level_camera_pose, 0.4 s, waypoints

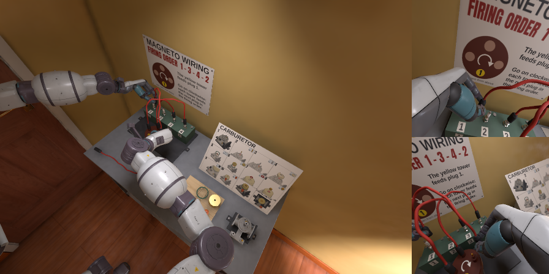R -170 788 552, -22 70 68, 96 4 27, 1, tips 20 45 153, 24 76 156, 9 56 78. L -236 757 756, 69 69 -22, -27 -5 -96, 1, tips 20 -44 153, 24 -76 156, 9 -56 78. Base. Camera 953, 6 83 56, 100 -8 0
R457697388478570568596504527001t500500500i500500500m500500500 L441689439569569478473495404001t500500500i500500500m500500500 B500500500

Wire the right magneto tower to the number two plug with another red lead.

R457697390477566572596505526000t502509498i502489497 L446688441572566478475495403000t503484495i503517495
